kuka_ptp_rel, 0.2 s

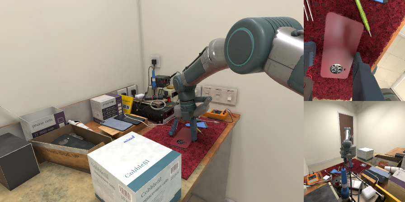R joints -8 65 55 -7 68 -132, 731 67 27, -10 -13 -99, -60 -78 17, 90. Torso joints 118. Camera 78 315 442, 94 -11 -33, -13 -99 -5

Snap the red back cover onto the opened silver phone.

PTP_REL {A1 0.10, A2 -0.70, A3 0.65, A4 -0.01, A5 0.03, A6 -0.10}
